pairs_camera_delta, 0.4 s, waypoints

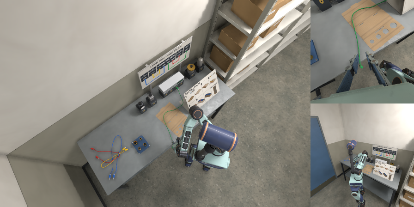R 187 353 1752, -10 -16 98, 93 -36 4, 29. Base. Camera 2737, -6 -38 -92

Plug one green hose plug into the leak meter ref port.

position x=-4 y=+14 z=+2 rotation rx=-0.9 ry=-2.1 rz=+0.9 | base forward=+0 left=+0 turn_left=+0.0
